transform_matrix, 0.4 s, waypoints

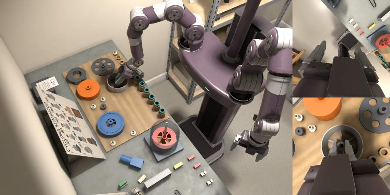R 412 -380 58, 49 -27 -83, -49 -87 -1, 26. L 234 410 321, 0 1 -100, 53 -85 0, 94. Base. Camera 806 540 1313, -31 -47 -82, -85 53 1
right matrix: 0.722 -0.486 0.492 0.412 -0.406 -0.874 -0.268 -0.380 0.560 -0.007 -0.828 0.058; gripper: 0.026
left matrix: 0.848 0.530 0.003 0.234 0.530 -0.848 0.006 0.410 0.006 -0.004 -1.000 0.321; gripper: 0.094
base: 0.000 0.000 0.000

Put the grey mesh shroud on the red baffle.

right matrix: 0.757 -0.393 0.521 0.420 -0.328 -0.920 -0.216 -0.329 0.564 -0.007 -0.825 0.110; gripper: 0.016
left matrix: 0.848 0.530 0.003 0.234 0.530 -0.848 0.006 0.410 0.006 -0.003 -1.000 0.321
